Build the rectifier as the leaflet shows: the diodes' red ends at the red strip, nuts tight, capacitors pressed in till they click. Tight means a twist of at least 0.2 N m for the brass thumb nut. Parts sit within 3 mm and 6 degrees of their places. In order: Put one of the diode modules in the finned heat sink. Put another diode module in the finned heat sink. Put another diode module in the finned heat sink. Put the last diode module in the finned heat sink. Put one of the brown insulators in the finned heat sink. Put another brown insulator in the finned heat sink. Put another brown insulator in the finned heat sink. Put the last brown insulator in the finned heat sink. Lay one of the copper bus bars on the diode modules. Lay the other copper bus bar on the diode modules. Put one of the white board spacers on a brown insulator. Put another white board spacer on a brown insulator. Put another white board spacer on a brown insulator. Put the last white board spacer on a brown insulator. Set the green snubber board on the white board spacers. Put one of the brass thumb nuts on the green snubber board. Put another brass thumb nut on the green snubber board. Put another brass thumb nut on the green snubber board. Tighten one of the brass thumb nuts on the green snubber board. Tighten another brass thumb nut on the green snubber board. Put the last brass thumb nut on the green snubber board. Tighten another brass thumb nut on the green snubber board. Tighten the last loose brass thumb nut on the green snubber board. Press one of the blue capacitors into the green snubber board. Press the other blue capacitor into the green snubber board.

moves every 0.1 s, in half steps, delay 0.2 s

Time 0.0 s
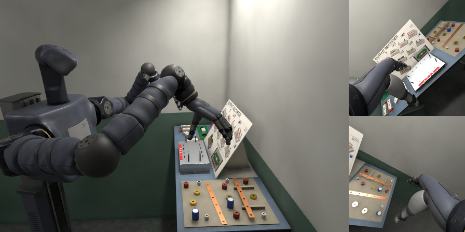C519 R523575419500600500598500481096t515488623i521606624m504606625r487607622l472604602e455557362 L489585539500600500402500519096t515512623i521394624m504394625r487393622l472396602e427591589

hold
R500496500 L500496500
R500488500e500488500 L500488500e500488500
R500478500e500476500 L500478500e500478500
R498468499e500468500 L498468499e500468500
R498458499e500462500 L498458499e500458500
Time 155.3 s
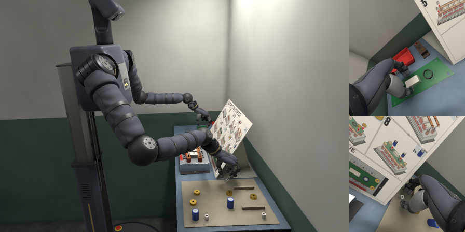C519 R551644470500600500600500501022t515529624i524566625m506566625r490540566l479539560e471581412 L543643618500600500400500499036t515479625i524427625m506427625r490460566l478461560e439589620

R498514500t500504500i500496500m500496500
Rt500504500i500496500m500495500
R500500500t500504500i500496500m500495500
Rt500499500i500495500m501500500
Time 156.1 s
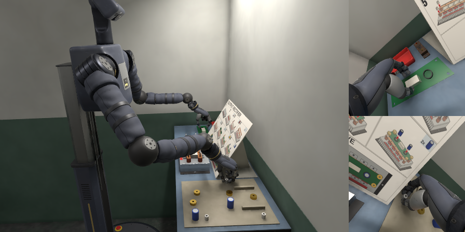C519 R551649470500600500600500501009t515534625i524557626m507558625r490540566l479539560e471582413 L543643618500600500400500499036t515479625i524427625m506427625r490460566l478461560e439589620

R498438500i499496499m500495498r500500497l501501497
R494414502i499495499r500500497l501500497
R476404503t500508498r500500497l500500498e505466468
R458406510500496502500t500509497i499494498r500500497l500500498
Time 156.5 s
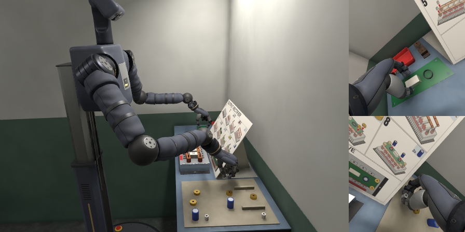C519 R551641470500600500600500501006t516537624i524558625m506558625r490540563l479539556e472580411 L543643618500600500400500499036t515479625i524427625m506427625r490460566l478461560e439589620

R446438536500482502500t500510497m499495498r500501497l500500498
R443476564500466500500l500501498
R451494576500460500500r500501498l500501498
R462494578500458500500r500501498
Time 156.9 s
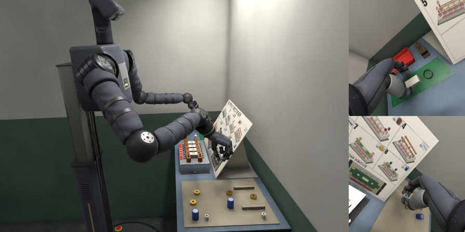C519 R541622476500600500599500510005t516537624i523557625m506557625r490540559l479540553e472574405 L543643618500600500400500499036t515479625i524427625m506427625r490460566l478461560e439589620

R468494579500458500500
R471494577502460500500
R473492575502460500500t499510497r499501499l500501499e529496525
R473492575502458500500e531494527
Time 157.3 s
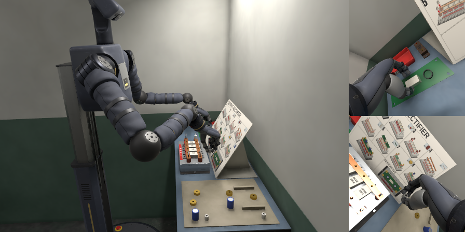C519 R533621493501600500591499541004t516537624i523557625m505557625r490541557l478541552e476576410 L543643618500600500400500499036t515479625i524427625m506427625r490460566l478461560e439589620

R473494577502458500500e531496533
R473494577502460498500e530496537
R473492577502460498500
R473494575502458500500
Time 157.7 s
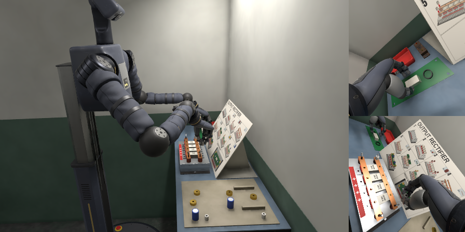C519 R527619508501600501576499565004t516538624i523557625m505557625r490542556l478542551e481575415 L543643618500600500400500499036t515479625i524427625m506427625r490460566l478461560e439589620

R473494575502458500500
R473492577502460500500
R473492577502460500500
R473492575502458500500t498509497r500501500
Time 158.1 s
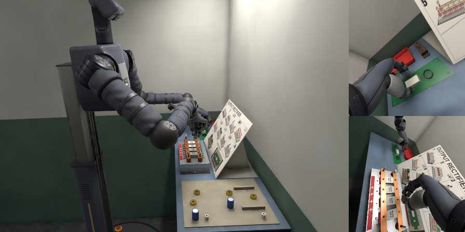C519 R521618525502600502552497585004t516538624i523557625m505557625r490542556l478542551e488573425 L543643618500600500400500499036t515479625i524427625m506427625r490460566l478461560e439589620

R473494575502458500500
R475496575502460500500
R477504567502466500500
R480514553502472500500
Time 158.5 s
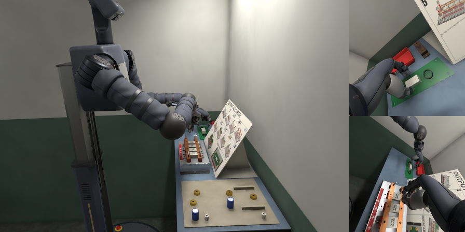C519 R514617544500600503518497598004t516538624i523557625m505557625r490543556l478542551e496570443 L543643618500600500400500499036t515479625i524427625m506427625r490460566l478461560e439589620

R486520533500482498500
R493520516500492498500
R498514504502496500500
R500508502
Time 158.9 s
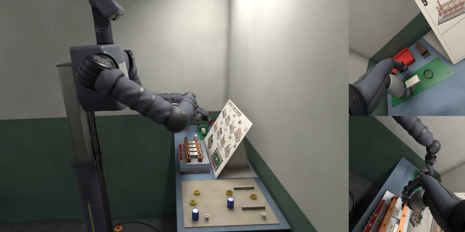C519 R511620555500600503500497600004t515538624i523556625m505557625r490543556l478542551e497571451 L543643618500600500400500499036t515479625i524427625m506427625r490460566l478461560e439589620

hold
R498502500
hold
Rt497509497i500497499
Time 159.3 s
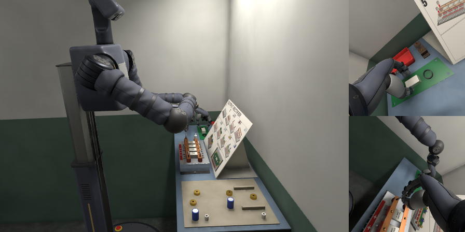C519 R511621555500600504499496600003t515538624i523556625m505557625r490543556l478542551e497571452 L543643618500600500400500499036t515479625i524427625m506427625r490460566l478461560e439589620

hold
R500508498500500498500
R498518498502500498500
R498518498502500498500
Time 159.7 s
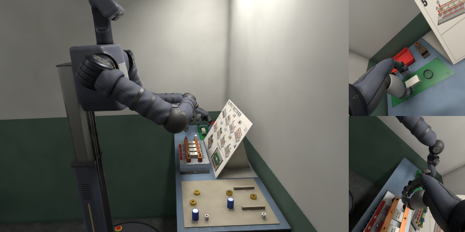C519 R511622555500600504499496600004t514538624i524556625m505557625r490543556l478542551e497571451 L543643618500600500400500499036t515479625i524427625m506427625r490460566l478461560e439589620

R500512498t499509497m500494497
R502508500
R500508500
hold
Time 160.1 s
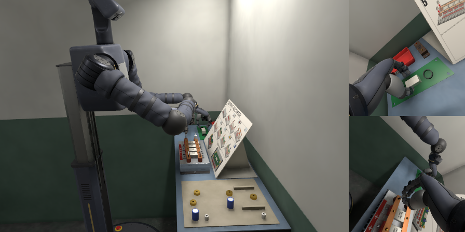C519 R511625555502600505499495600004t514538624i524556625m505558625r490543556l478542551e495573451 L543643618500600500400500499036t515479625i524427625m506427625r490460566l478461560e439589620

hold
hold
R500514500
R500528500
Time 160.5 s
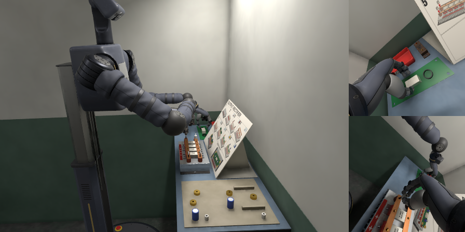C519 R511626555502600505499495600004t514538624i524556625m505557625r490543556l478542551e495574451 L543643618500600500400500499036t515479625i524427625m506427625r490460566l478461560e439589620

R500532500
R500526500
R500516500t500509497
hold
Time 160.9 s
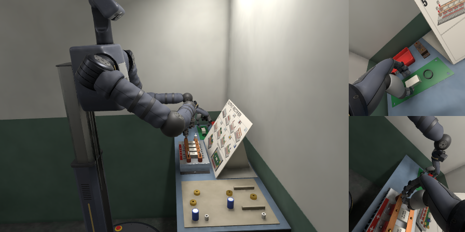C519 R511632555501600505499495600004t514538624i524556625m505558625r490543556l478542551e493576452 L543643618500600500400500499036t515479625i524427625m506427625r490460566l478461560e439589620

hold
Rt500507498i499497499m500495498
R500500500t500502499i500499499m500498499
Rt500499500i500501500m500501500
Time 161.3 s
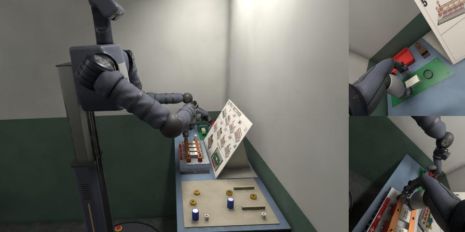C519 R511633555502600505499495600004t514538624i524556625m505557625r490543556l478542551e493576452 L543643618500600500400500499036t515479625i524427625m506427625r490460566l478461560e439589620

Rt500498500i500502500m500502500
Rt500497500i500504500m500504500
R500496500t500496500i500504500m500504500
R500480500t500493500i500508500m500507500r500498503l500499504
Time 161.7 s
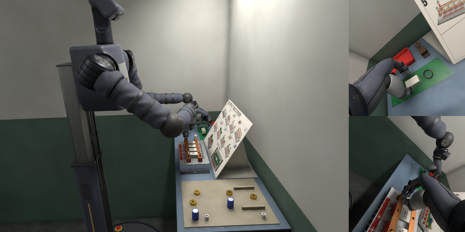C519 R511633555502600505499495600008t514535624i524558625m505559625r490543556l478542551e493576452 L543643618500600500400500499036t515479625i524427625m506427625r490460566l478461560e439589620

R500460496i500506501r500497504l500499503e515480489
R503436480500504500500t501496500m501503500r500498506l501498505e519470473
R508422458500510500500l500500503
R516444419500520500500l500500503
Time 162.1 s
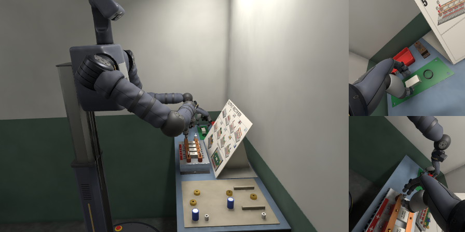C519 R511627554502600505499495600022t514529624i524566625m505566625r490540559l478540554e496572449 L543643618500600500400500499036t515479625i524427625m506427625r490460566l478461560e439589620

R523478385498528502500t500499500r500500502l500500502
R530506371498532502500r500500502
R532522371498534502500r500500502l501500501
R538526374498532502500r500500502l501500501
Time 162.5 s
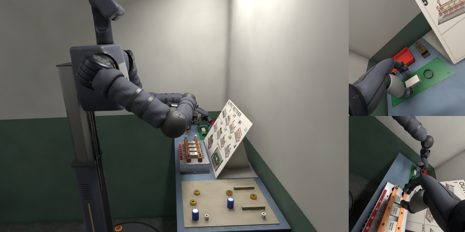C519 R515617534502600504516495599023t515528624i524566626m506566625r490540563l478540557e492570428 L543643618500600500400500499036t515479625i524427625m506427625r490460566l478461560e439589620

R544528376498530502500
R549526380498532500500l500500501e455480424
R553526380498532500500l500499501
R559524381498530502500
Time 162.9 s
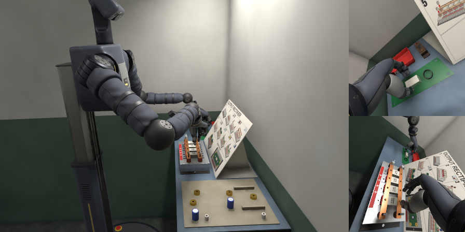C519 R524623506502600503540496591024t515527624i524566626m506566625r490540566l479540559e481567408 L543643618500600500400500499036t515479625i524427625m506427625r490460566l478461560e439589620

R561524383500530502500
R561524385500530500500
R563524385498528500500
R563524383498528502500
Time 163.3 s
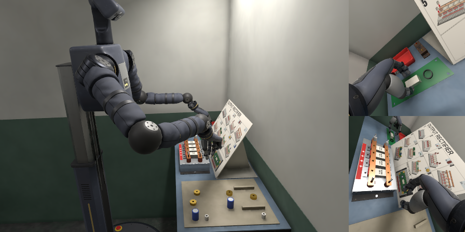C519 R537628480502600502561497579024t515527624i524566626m506566625r490540566l478539560e473563397 L543643618500600500400500499036t515479625i524427625m506427625r490460566l478461560e439589620

R563524383498530502500
R563524385498530500500
R563524385498530500500e502492498
R563524385500530500500e510496504
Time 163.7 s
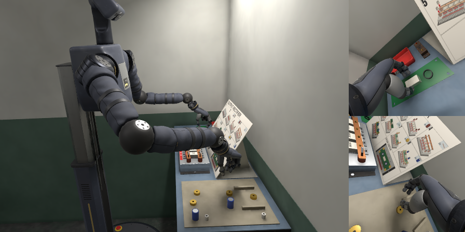C519 R549633457501600501575499566024t515527624i524566626m506566625r490540566l478539560e470562395 L543643618500600500400500499036t515479625i524427625m506427625r490460566l478461560e439589620

R563524387500528500500e515504513
R557522398498526500500
R548522414498522500500
R531520441498516500500
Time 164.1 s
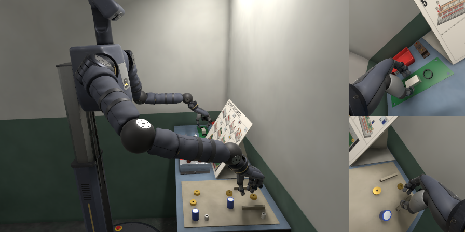C519 R565639428500600501589499545024t515527624i524566626m506566625r490540566l478539560e474562397 L543643618500600500400500499036t515479625i524427625m506427625r490460566l478461560e439589620

R518516467498508500500
R509510484498504500500
R502506494
hold
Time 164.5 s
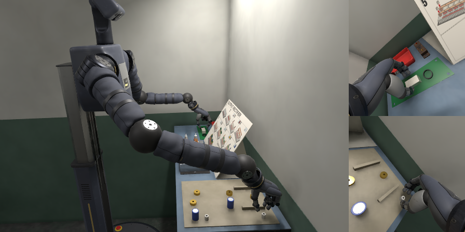C519 R571642417500600500593500536024t515527624i524566626m506566625r490540566l478539560e476564401 L543643618500600500400500499036t515479625i524427625m506427625r490460566l478461560e439589620

hold
hold
R502512500t500505500i500494500m500495500
R502524500
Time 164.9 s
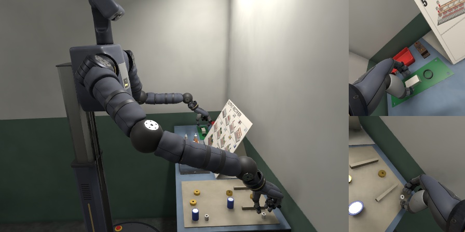C519 R571643416500600500594500535024t515527624i524566626m506566625r490540566l478539560e477564401 L543643618500600500400500499036t515479625i524427625m506427625r490460566l478461560e439589620

R500528502i499494500m500495500
R500522500t500504500i499493500m500495500
R500512500t500504500i500494500m500495500
R500504500t500504500i500493499m500495500
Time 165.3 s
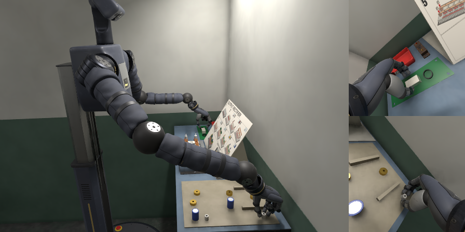C519 R572648416500600500594500535013t515532624i524560626m506561625r490540566l478539560e478567404 L543643618500600500400500499036t515479625i524427625m506427625r490460566l478461560e439589620

Rt500499500i500494499m500495500
Rt500503499i499498499m500499499
R500498500t501509497i499497499m500498498r500500498l501501499
R498494500t501514496i499497499m500497498r500500497l501500497
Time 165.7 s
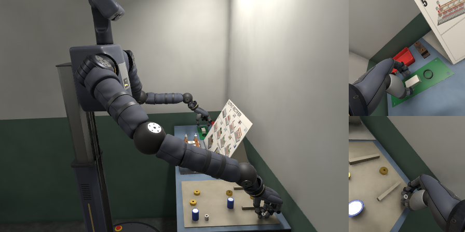C519 R572649416500600500594500535007t515533625i524553626m506556626r490540566l478539560e478567405 L543643618500600500400500499036t515479625i524427625m506427625r490460566l478461560e439589620

R494486506i499495498m499496498l501500497
R487480515500498500500i498493498m499494498r500500497l501500497
R472474539500494500500t501510497i498493497r500500497
R455470562502492498500m500494497l500500498
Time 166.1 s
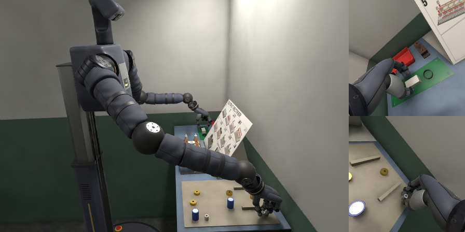C519 R570646418500600500593500536004t515536624i524554626m506557625r490540563l479539556e476566402 L543643618500600500400500499036t515479625i524427625m506427625r490460566l478461560e439589620

R440472581502490498500r500500497l500500498
R432470593500490500500e469480467
R429470599502490500500i499494498m500495498r500501497l500501498e475488477
R429470599502488500500e477496485
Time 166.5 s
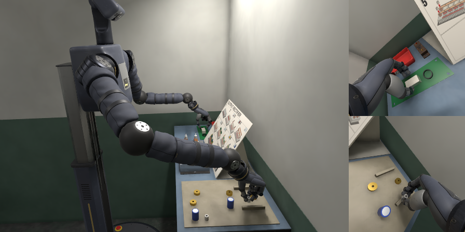C519 R560641432501600500591499542004t515536624i524554625m506556625r490540560l479539554e471563395 L543643618500600500400500499036t515479625i524427625m506427625r490460566l478461560e439589620

R429470599502488500500
R432470597502488500500r500501499l500501499
R430470597502488500500
R430470597500488500500
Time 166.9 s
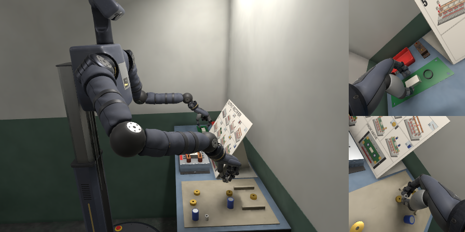C519 R545634454502600501587498549004t515536624i524554626m506556625r490541557l479540552e465562391 L543643618500600500400500499036t515479625i524427625m506427625r490460566l478461560e439589620

R432470597500488500500r500501499l500501499
R431470599502488500500
R430472597502488500500e517528529
R432472595500490500500e522530535
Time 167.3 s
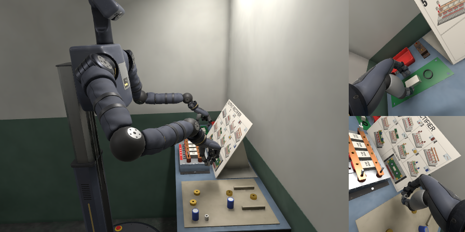C519 R527626479503600501582497558004t515536624i524554626m506556625r490542556l478542551e465568395 L543643618500600500400500499036t515479625i524427625m506427625r490460566l478461560e439589620

R440476583500490500500
R451484570502490500500
R466494547
R479500527500498500500
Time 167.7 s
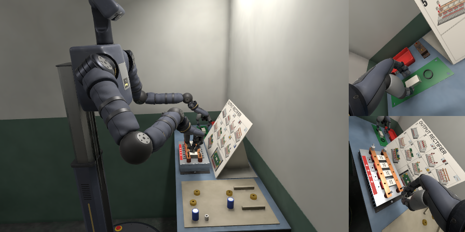C519 R515622495503600502577496563004t515536624i524554626m506556625r490542556l478542551e468573401 L543643618500600500400500499036t515479625i524427625m506427625r490460566l478461560e439589620

R489502514500498500500
R496502508
hold
hold
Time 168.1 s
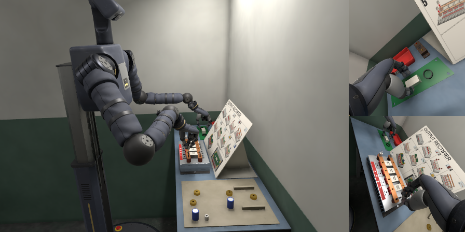C519 R511621501503600502576496565004t515536624i524554626m506556625r490542556l478542551e470577406 L543643618500600500400500499036t515479625i524427625m506427625r490460566l478461560e439589620

hold
R500508500
R500518500500500502500
R500518502
